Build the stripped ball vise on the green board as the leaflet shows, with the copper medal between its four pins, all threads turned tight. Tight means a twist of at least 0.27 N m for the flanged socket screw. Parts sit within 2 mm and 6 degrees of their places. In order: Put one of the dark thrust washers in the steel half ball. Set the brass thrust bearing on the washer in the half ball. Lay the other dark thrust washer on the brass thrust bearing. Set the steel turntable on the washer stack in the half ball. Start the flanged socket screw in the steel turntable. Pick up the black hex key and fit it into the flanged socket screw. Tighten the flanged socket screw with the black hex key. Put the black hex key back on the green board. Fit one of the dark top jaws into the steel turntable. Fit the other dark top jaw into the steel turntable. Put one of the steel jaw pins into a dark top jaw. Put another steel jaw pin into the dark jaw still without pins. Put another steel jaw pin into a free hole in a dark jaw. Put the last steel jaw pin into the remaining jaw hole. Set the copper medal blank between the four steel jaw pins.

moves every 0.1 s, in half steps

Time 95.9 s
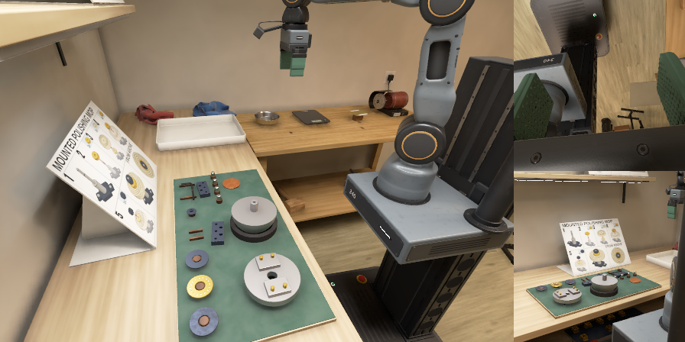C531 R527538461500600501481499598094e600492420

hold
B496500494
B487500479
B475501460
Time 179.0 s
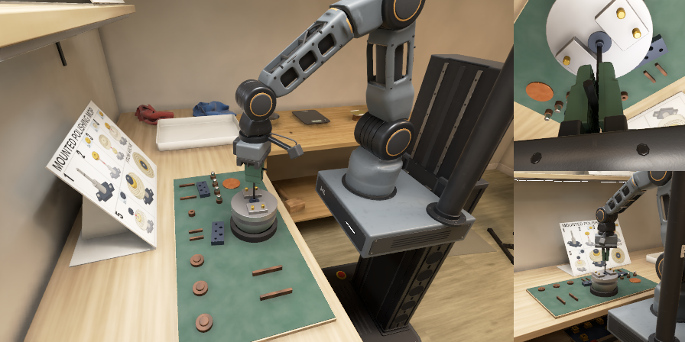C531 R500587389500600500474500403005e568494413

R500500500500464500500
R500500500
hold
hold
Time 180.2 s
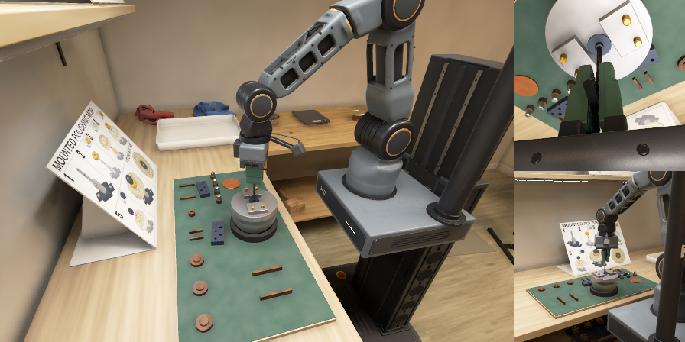C531 R501588389500600499479499402005e567494413

R498504502502576500500
R500504502502596500500
R500504502502604500500
R500504500502604500500
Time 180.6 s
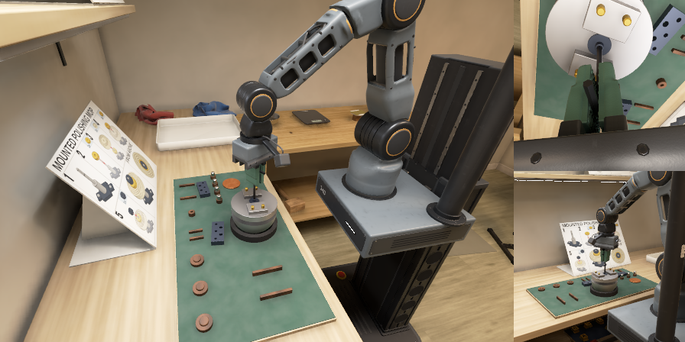C531 R501588389500600499421500438005e567494413

R500504500502606498500
R500504500500606498500
R498502500500604500500
R500502500500604500500
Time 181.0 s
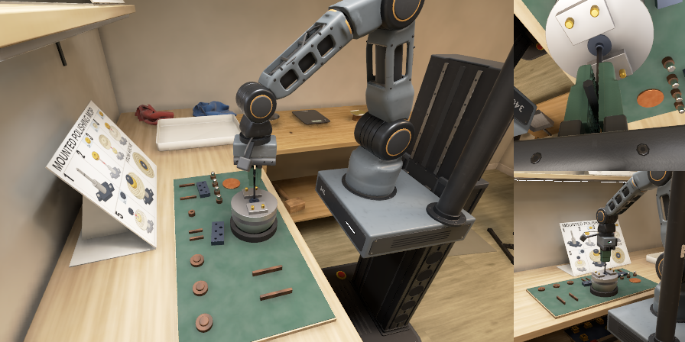C531 R500589389500600500401500512005e567494413

R500502500502606498500
R500502500500604498500
R500502500500604500500
R500502500500604500500
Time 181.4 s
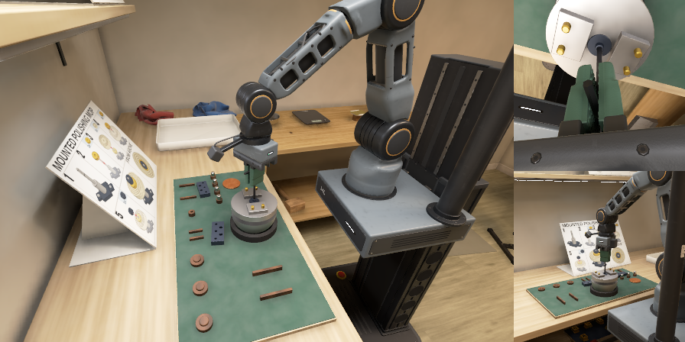C531 R500589389500600499437500578005e567494413

R500502500500604498500
R500502500500604498500
R500502500500604498500
R500502500500604500500
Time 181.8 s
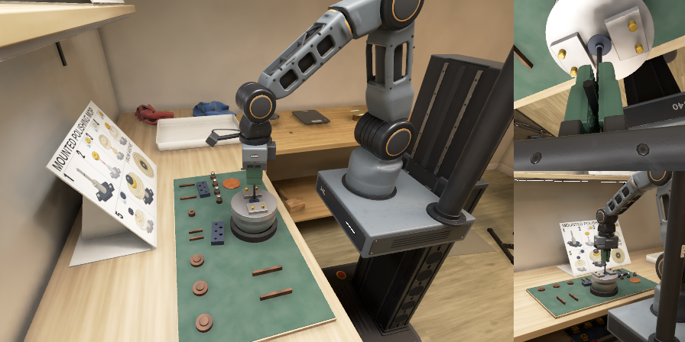C531 R500589389500600500500500600005e567494412

R500502500500604500500
R500502500500604500500
R500502500500604498500
R500502500500602498500
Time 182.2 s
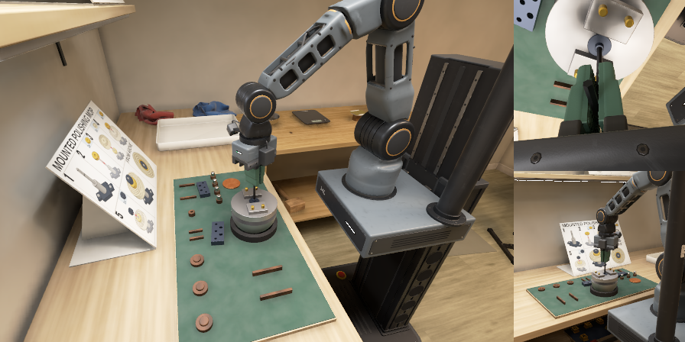C531 R500589389500600500577500564005e567494413

R500502500500586500500
R500502500500560500500
R500500500500522500500
R500498500500490500500
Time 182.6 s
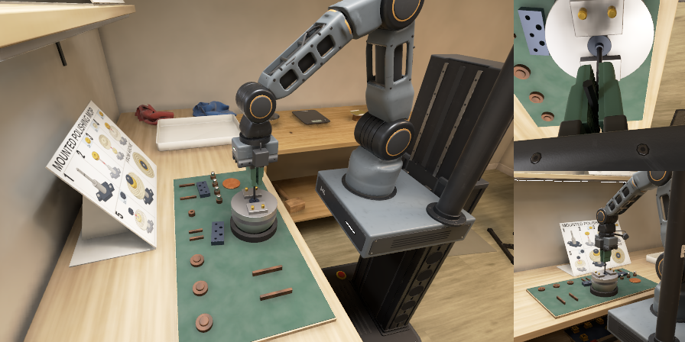C531 R500589389500600499593500536005e567494413

R500494500500484500500
R500490500500488500500
R498492500500472500500
R500498500500448500500
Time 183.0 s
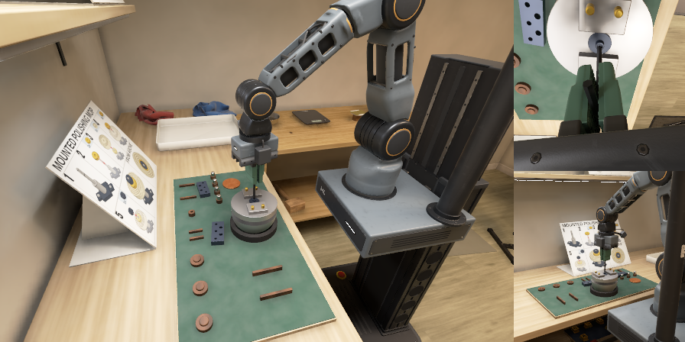C531 R500587389500600500585500553005e568494413

R500500500500420500500
R500500500498400500500
R500500500498392500500
R500500500500390500500
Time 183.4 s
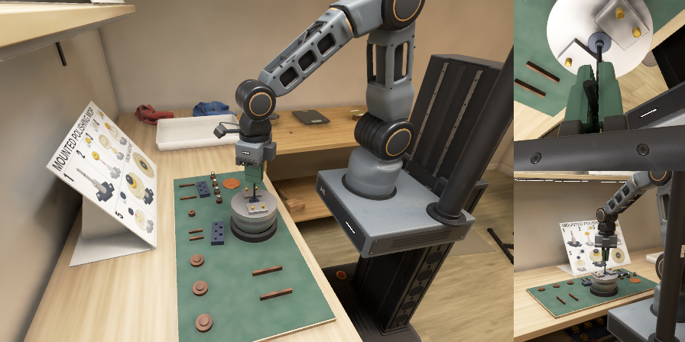C531 R500587389501600499528500596005e568494413

R500500500500388502500
R500500498498388502500
R500500500498390500500
R500500500500388500500
